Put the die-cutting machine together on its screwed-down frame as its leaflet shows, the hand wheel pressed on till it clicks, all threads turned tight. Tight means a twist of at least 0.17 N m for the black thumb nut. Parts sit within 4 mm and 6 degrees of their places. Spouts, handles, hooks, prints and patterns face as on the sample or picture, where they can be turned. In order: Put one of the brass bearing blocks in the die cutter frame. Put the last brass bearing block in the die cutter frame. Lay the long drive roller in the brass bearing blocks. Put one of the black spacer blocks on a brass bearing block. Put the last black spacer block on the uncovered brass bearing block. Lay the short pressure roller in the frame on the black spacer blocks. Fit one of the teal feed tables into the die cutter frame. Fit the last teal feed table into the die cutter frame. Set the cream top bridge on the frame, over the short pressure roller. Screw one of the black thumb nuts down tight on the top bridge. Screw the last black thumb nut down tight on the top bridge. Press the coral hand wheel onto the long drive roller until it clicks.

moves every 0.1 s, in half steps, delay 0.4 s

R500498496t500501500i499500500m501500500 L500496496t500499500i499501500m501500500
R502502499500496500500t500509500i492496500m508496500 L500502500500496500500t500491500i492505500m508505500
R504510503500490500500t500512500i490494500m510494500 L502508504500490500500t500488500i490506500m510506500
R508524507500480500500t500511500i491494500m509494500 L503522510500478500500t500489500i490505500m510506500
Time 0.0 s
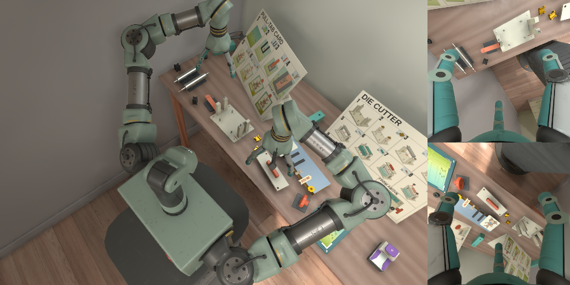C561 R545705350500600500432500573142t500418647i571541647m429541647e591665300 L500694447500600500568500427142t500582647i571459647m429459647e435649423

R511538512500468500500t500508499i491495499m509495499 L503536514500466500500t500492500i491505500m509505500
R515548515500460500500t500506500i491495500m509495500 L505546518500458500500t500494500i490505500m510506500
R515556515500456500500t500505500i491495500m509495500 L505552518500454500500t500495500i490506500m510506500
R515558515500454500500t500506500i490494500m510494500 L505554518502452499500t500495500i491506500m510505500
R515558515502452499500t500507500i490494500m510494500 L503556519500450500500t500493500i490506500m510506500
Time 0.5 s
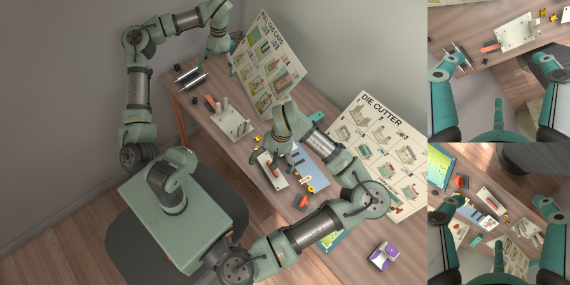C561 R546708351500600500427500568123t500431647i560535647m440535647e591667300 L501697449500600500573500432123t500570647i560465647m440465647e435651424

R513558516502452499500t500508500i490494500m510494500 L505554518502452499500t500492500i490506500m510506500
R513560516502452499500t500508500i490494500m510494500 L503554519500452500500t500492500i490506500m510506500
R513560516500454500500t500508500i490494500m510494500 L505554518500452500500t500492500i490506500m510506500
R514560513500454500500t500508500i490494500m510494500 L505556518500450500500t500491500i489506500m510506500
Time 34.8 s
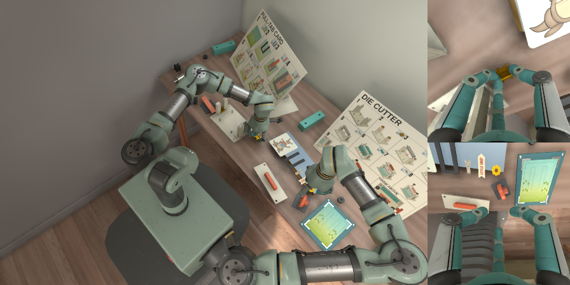C561 R582730331500600500509500400045t500469646i527515647m474515647e600666263 L545769410500600500554500416015t500528648i507494647m494494647e478690423

L431400524498490501500
L418432529498490501500
L423472526498492501500
L440498519500494500500
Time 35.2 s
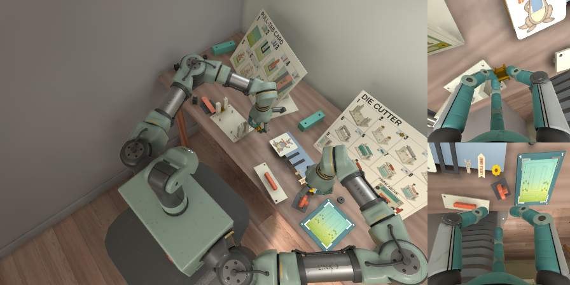C561 R582730331500600500509500400045t500469646i527515647m474515647e600666263 L543750411500600500556500417015t500524647i509492648m496491647e475678424

L465512510
L482512505501498502500
L494508501
hold
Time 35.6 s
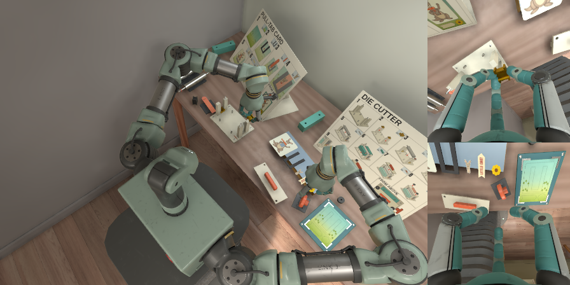C561 R582730331500600500509500400045t500469646i527515647m474515647e600666263 L532737415500600499560499420015t500524646i509492647m496491646e462670427

hold
hold
L497502495504494498500
L496506493505490497500
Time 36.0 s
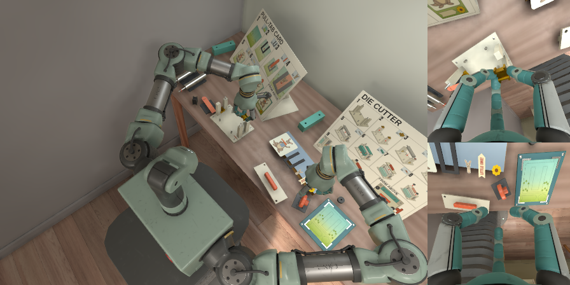C561 R582730331500600500509500400045t500469646i527515647m474515647e600666263 L527740417500600500561500421015t500524646i509492647m496491646e459671428

L497512490510486497500
L497518490510484497500
L498532492508488498500
L497546495
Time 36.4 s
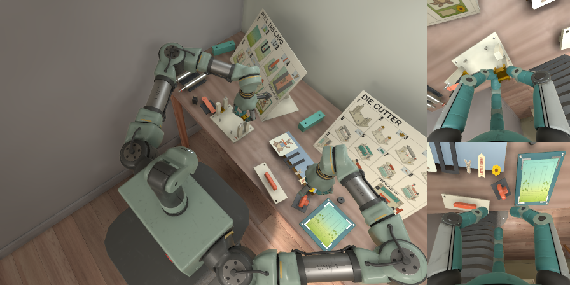C561 R582730331500600500509500400045t500469646i527515647m474515647e600666263 L527740416500600501562501422015t500524646i509492647m496491646e459671428

L498560496502496499500
L497568499
L499572498
L497572499
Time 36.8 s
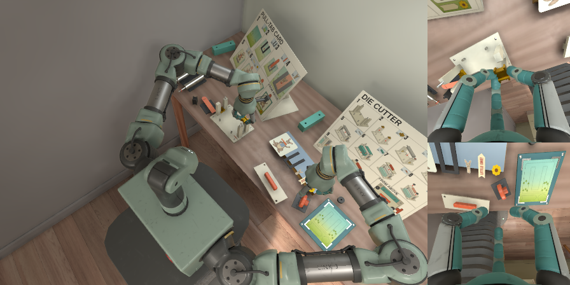C561 R582730331500600500509500400045t500469646i527515647m474515647e600666263 L527744415501600505568503427015t500524646i509492647m496491646e459673429

L498566496
L497558499
L499546498
L497534499
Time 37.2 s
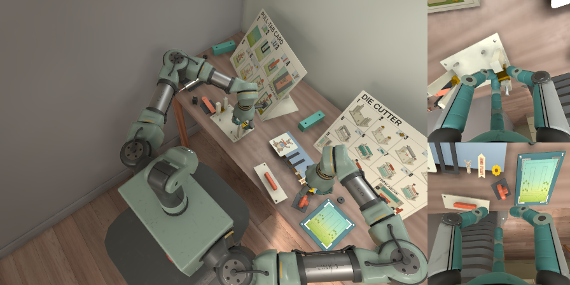C561 R582730331500600500509500400045t500469646i527515647m474515647e600666263 L527756415501600506569503428015t500524646i509492647m496491646e460679429

L499522498
L499512498
L499506498
hold
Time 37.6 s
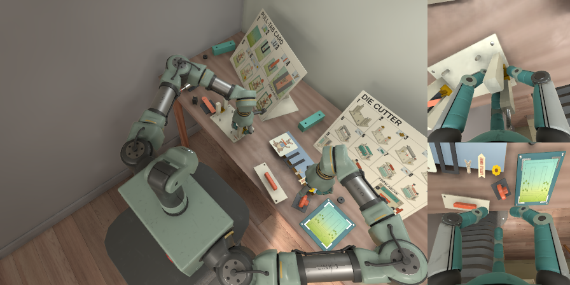C561 R582730331500600500509500400045t500469646i527515647m474515647e600666263 L527766415501600506569503428015t500524646i509492647m496491646e461686429

hold
R514502492t500496500i504502500m496503500 Lt500502500i497504498m499503499
R530506484500498500500t500490500i509505500m491506500 Lt500501500i499501500m500502500
R556516469500494500500 Li501499500m500499500
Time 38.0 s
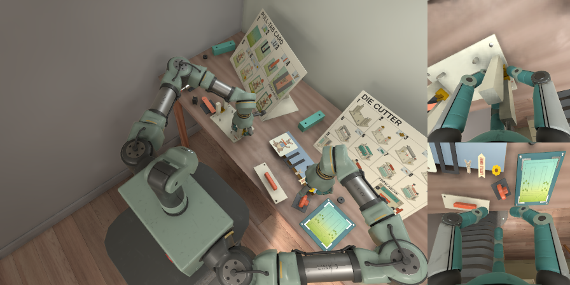C561 R582730331500600500509500400045t500469646i527515647m474515647e600666263 L527768415501600506569503428015t500524646i509492647m497491646e462688429

R577526458500492500500m494503500 L498498496t500501500i502498500m499499500
R593534449500490500500 Lt500502500i503498500m497498500
R601538447500490500500 L499494498t500503500i504498500m496498500
R603538446499490498500 L497484499t500511500i516492500m478492500
R601536447499490498500 L497468499t500519500i522489499m469488499
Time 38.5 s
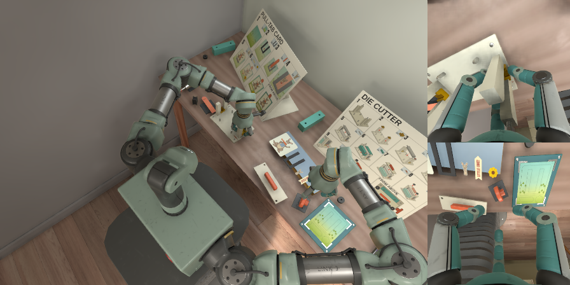C561 R586731329500600500510500400061t500461647i533519647m467519647e600667260 L527768415501600506569503428017t500527647i509492647m495491646e462688429

R590532451501492497500 L497440499i521490499m474490500
R575526459501492497500 L497414499t500508500m485495500
R557518467 L498396501t500499500
R542512477500496500500 L498390501t500495500
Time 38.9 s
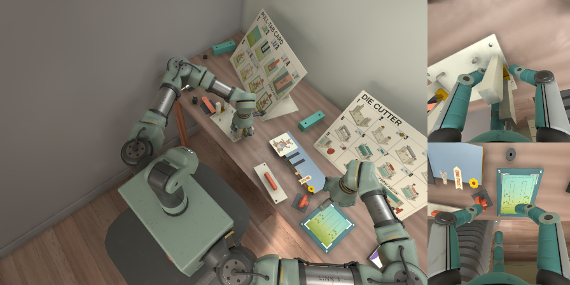C561 R603738321499600500515500401066t500459646i536520647m465520647e600671250 L527768415501600506569503428027t500531647i515489647m490488646e462687429

R526506486500498500500 L498398501500502500500i501500500
R516502491 L498412505498504501500
L497426529498514501500
L498434558496526502500
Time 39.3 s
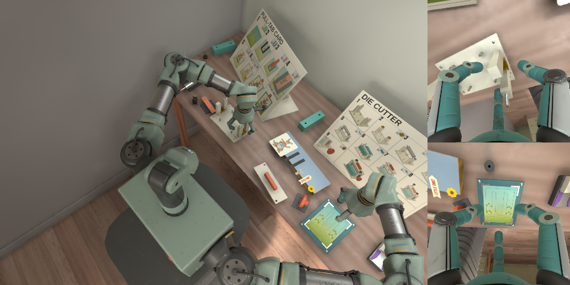C561 R616743314500600500520500402066t500459646i536521647m465520647e600674245 L527756415501600506569503428068t500545647i535479647m465479646e460680429

L498438588494538501500
L498442606494544501500
L498450608494544501500
L498460601496540502500
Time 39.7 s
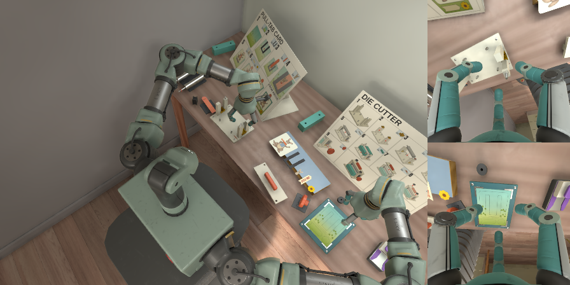C561 R620744312500600500521500402066t500459646i536521647m465520647e600675244 L528741416501600505567503426066t500541647i535479647m465479646e458671428

L498476581496532502500
L500490559498524501500
L499500535500516500500
L498506517500510500500
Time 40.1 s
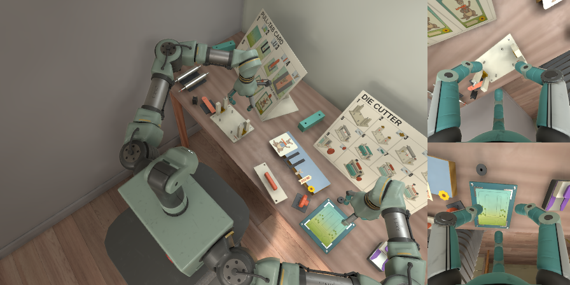C561 R621744312500600500521500402066t500459646i536521647m465520647e600675244 L528732432501600502549501413066t500541647i535479647m465479646e456666428

hold
hold
L497500499
hold
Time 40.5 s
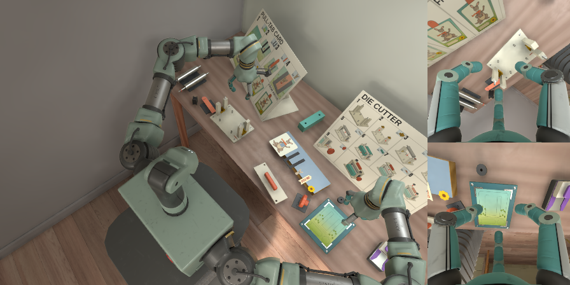C561 R621744312500600500521500402066t500459646i536521647m465520647e600675244 L528729443500600499535499406066t500541647i535479647m465479646e459665427

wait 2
B502502504
B509508516
B519517533
B528525549
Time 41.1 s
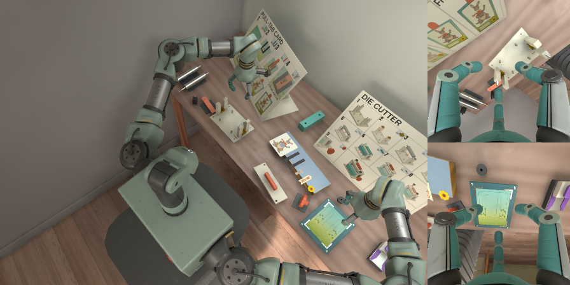C561 R620744312500600500521500402066t500459646i536521647m465520647e600675244 L528730444500600500533500406066t500541647i535479647m465479646e459666427

B535532561
B539536568
B539537570
B536534566
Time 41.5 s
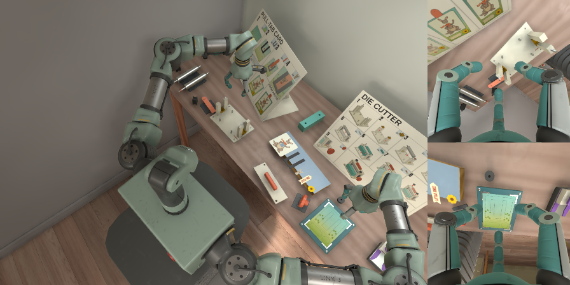C561 R620744321500600501525501403066t500459646i536521647m465520647e603675255 L522729449500600501537500407066t500541647i536479647m465479646e454666431

B531529557
B524522543
B514513526
hold
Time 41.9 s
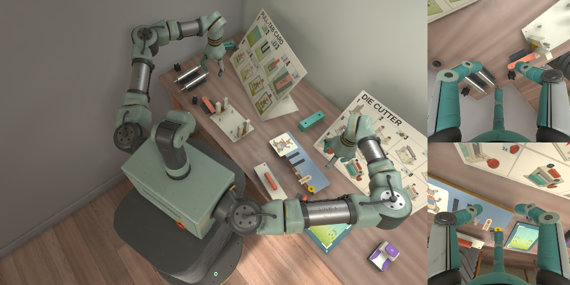C561 R611744379500600499545500411066t500459646i536521647m465520647e609675313 L488731484500600499556499417066t500541647i536479647m465479646e422666450

hold
hold
hold
hold
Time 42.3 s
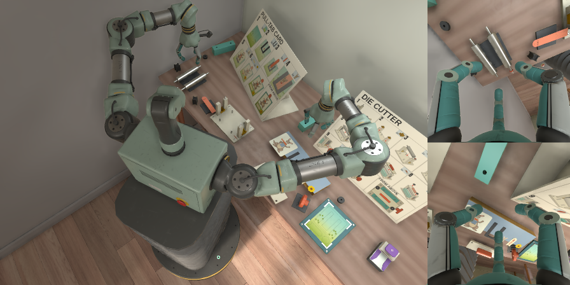C561 R602744405500600499554499416066t500459646i536520647m465520647e607675334 L468731496501600499565499424066t500541647i536479647m465479646e409666455

hold
hold
hold
hold
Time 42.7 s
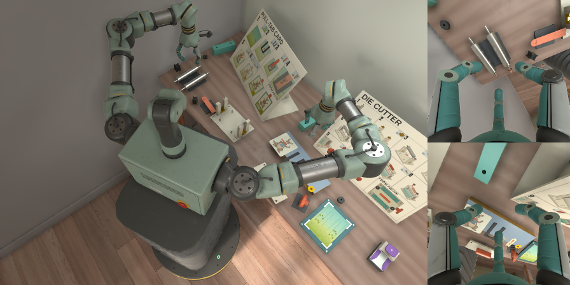C561 R603744403500600500554501416066t500459646i536521647m465520647e607675334 L469729494500600500564500424066t500541647i536479647m465479646e410666455

hold
hold
hold
L498516498
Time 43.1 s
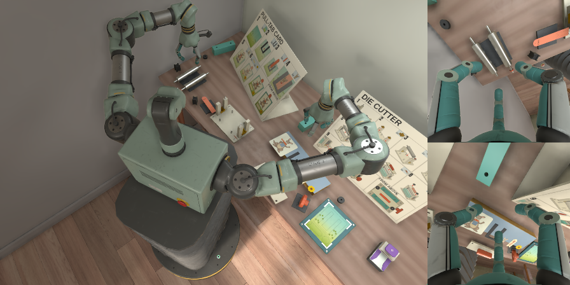C561 R602744405500600500554500416066t500459646i536521647m465520647e607675334 L468730496500600500565499424066t500541647i536479647m465479646e410666455

L498538498
L496566499
L496588499
L496602499
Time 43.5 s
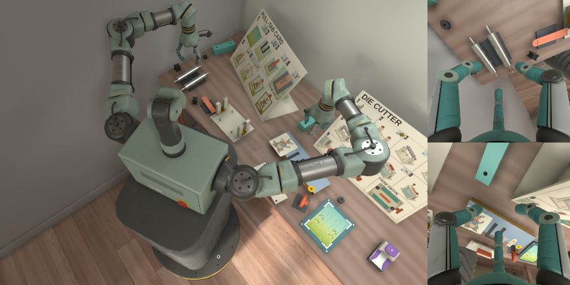C561 R602744404500600500554500416066t500459646i536521647m465520647e607675334 L469730495500600500565500424066t500541647i536479647m465479646e410666455

L498608498
L498608498
L498604498
L500592498
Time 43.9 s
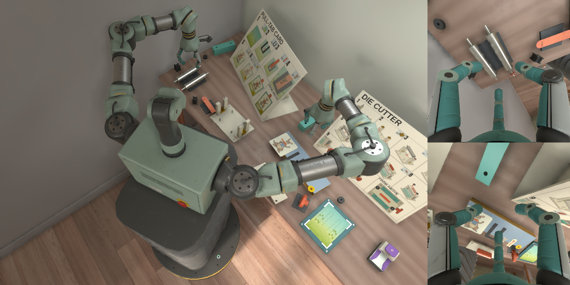C561 R602744404500600500554500416066t500459646i536521647m465520647e607675334 L468739495500600500565500424066t500541647i536479647m465479646e410671456

L500578498
L500558498
L498542498
L498526498
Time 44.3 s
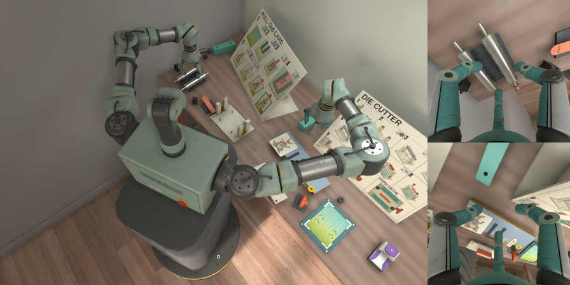C561 R602744404500600500554500416066t500459646i536521647m465520647e607675334 L468757496500600499565499424066t500541647i536479647m465479646e411681457

L497516496
hold
hold
hold
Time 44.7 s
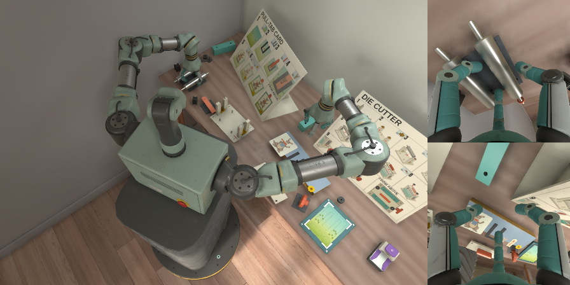C561 R602744404500600500554500416066t500459646i536521647m465520647e607675334 L468769496500600500565499424066t500541647i536479647m465479646e412688458

Lt500496500i497502500m503502500
Lt500488500i490506500m510506500
Lt500488500i490506500
Lt500488500i490506500m510506500
Lt500488500i490506500m510506500
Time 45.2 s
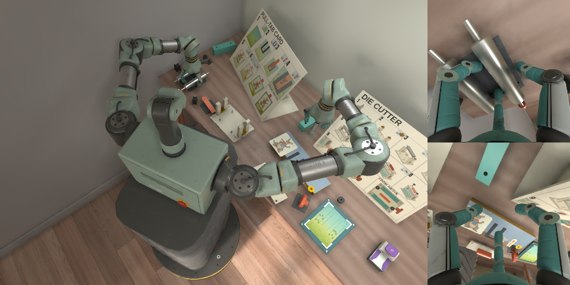C561 R602744404500600500554500416066t500459646i536521647m465520647e607675334 L468771495500600500565500424066t500541647i536479647m465479646e412690458

Lt500501500i490506500m510506500
Li489507500m511506500
Lt500492498i495504498m505503498
Lt500482494i488508492m511507493
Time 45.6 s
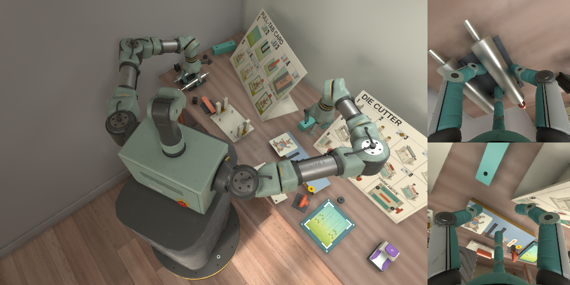C561 R602744404500600500554500416066t500459646i536521647m465520647e607675334 L468771495500600500565499424044t500530647i526485647m474485646e412690458

Lt500474490i479512486m519512487
L498494498t500474488i477515484m521515485
L498482500t500474489i479514487m520514487
L498464500
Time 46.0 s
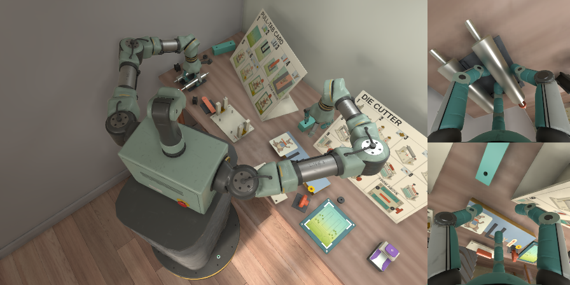C561 R602744404500600500554500416066t500459646i536521647m465520647e607675334 L468771496500600500565500424034t500531648i520488648m482488648e412690458

L500440500
L499424496
L499418496500494500500
L501422492500488500500
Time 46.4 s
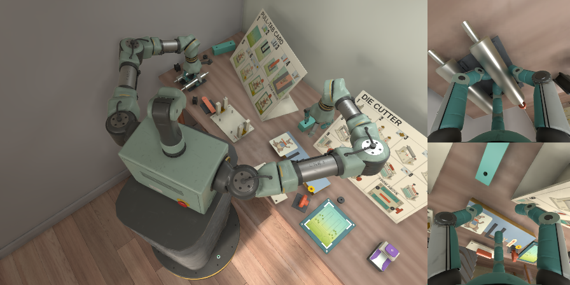C561 R602744404500600500554500416066t500459646i536521647m465520647e607675334 L468771495500600499565499424026t500526647i514488644m486488644e412690458

L510422483500476500500
L520418467500464500500
L532414451500456500500
L542418436500450500500
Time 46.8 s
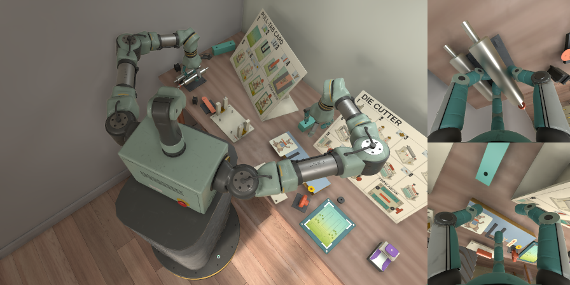C561 R602744405500600500554500416066t500459646i536521647m465520647e607675334 L468762495500600500565500424026t500525647i513487644m486487644e411684458

L548426427500450500500
L552436420500448500500
L555444416500448500500
L557452413500448500500
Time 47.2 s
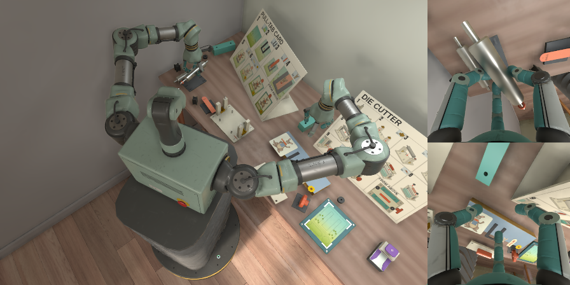C561 R602744405500600500554500416066t500459646i536521647m465520647e607675334 L471749492500600500577500436026t500525647i513487644m486487644e410677457

L558458411498448500500
L560464409498448500500
L560468407500448500500
L560474407500450500500
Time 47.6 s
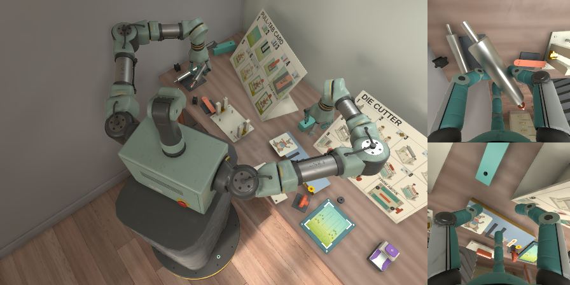C561 R602744404500600500554500416066t500459646i536521647m465520647e607675334 L480739479500600500592500461026t500525647i513487644m486487644e413671456

L560480407500450498500
L562484407500448498500
L562490407500448498500
L562494407500448500500
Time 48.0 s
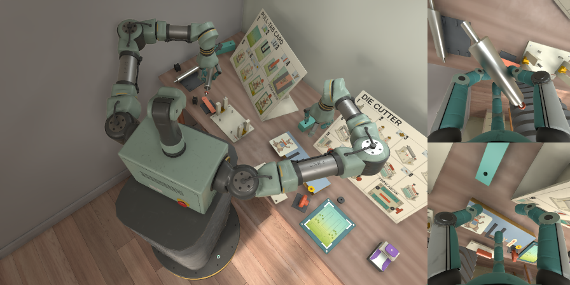C561 R602744404500600500554500416066t500459646i536521647m465520647e607675334 L491733463500600500600500493026t500525647i513487644m486487644e422668456

L560500407498448500500
L558508409498448500500
L551516418500452498500
L543524430500458498500
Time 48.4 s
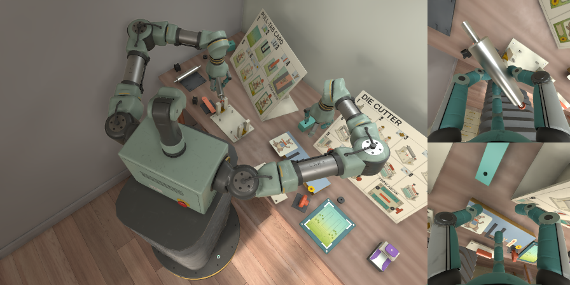C561 R602744404500600500554500416066t500459646i536521647m465520647e607675334 L500731450500600501598500519026t500525647i513487644m486487644e430668455

L531526449500468498500
L518526467500476498500
L508520483500484498500
L501512494
